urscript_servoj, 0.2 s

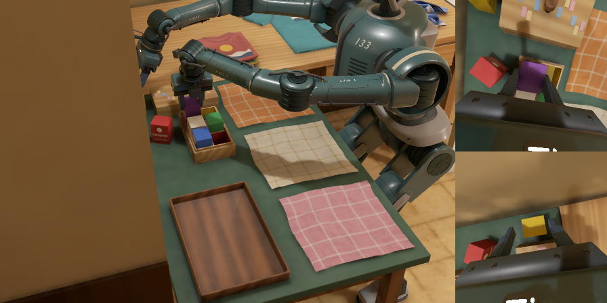R joints 92 32 -87 56 -103 69 -155, 702 -265 111, 47 0 -88, 2 -100 1, 69. L joints 92 -8 -84 42 98 -82 -40, 564 -113 99, 1 -30 -95, -100 -1 -1, 45. Torso joints 263. Base. Camera 834 1271 1062, -20 -75 -63, -96 29 -3
servoj([1.6095, 0.5501, -1.5140, 0.9846, -1.7959, 1.2085, -2.7038]) # right
rq_move(96) # right
servoj([1.6060, -0.1433, -1.4642, 0.7298, 1.7040, -1.4237, -0.6992]) # left
rq_move(150) # left
set_torso([0.263])
set_base([0.000, 0.000, 0.0000])

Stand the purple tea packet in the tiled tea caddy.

servoj([1.5945, -0.1367, -1.4663, 0.7412, 1.6975, -1.4149, -0.6967]) # left
rq_move(153) # left
set_base([0.000, 0.000, -0.0001])
